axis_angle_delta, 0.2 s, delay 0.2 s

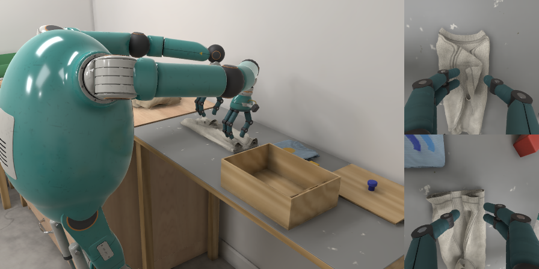R 531 -103 55, -20 -1 -98, -98 -1 20, 42, tips 0 -30 145, 12 29 146, -12 29 147. L 574 122 62, -13 0 -99, 99 0 -13, 43, tips 0 31 145, 12 -29 146, -12 -30 146. Base. Camera -423 -1204 677, 54 74 -40, 81 -59 1

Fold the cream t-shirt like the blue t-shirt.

right position: -0.6 0.0 3.6; rotation: 0.04 -1.00 0.05 1.6; thumb: 0.0 0.0 0.0; index: 0.0 0.0 0.0; middle: 0.0 0.0 0.0
left position: -1.5 -0.1 3.6; rotation: 0.01 -1.00 -0.01 1.5; gripper: 4.3; thumb: 0.0 0.0 0.0; index: 0.0 -0.1 0.0; middle: 0.0 0.0 0.0
base: 0.0 0.0 0.0
